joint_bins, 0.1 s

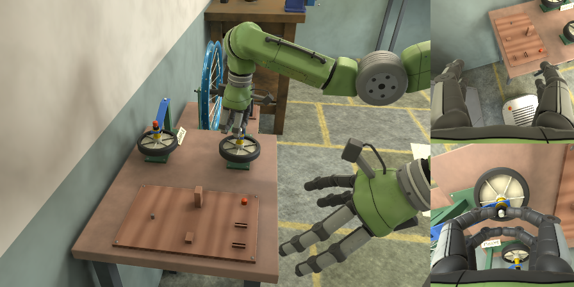R joints 9 -18 69 55 45 -127 -43, 501 -266 855, 8 -1 -100, 19 98 0, 12, tips 19 -15 131, 18 13 131, -18 6 128, -18 -7 128. L joints -14 -68 37 140 21 -76 107, 341 133 957, 69 -17 -70, -28 -96 -5, 126, tips 18 74 147, 18 -74 147, -18 -74 147, -18 74 147. Torso joints 705. Base. Camera 420 490 1333, 14 -82 -56, -99 -17 -1

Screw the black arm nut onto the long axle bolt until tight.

128 128 128 128 128 128 129 29 128 127 128 128 129 128 128 128 128 128 128 128 128 128 128 128 128 128 128 255 128 128 128 128 128 128 128 128 128 128 128 128 128 128 128 128
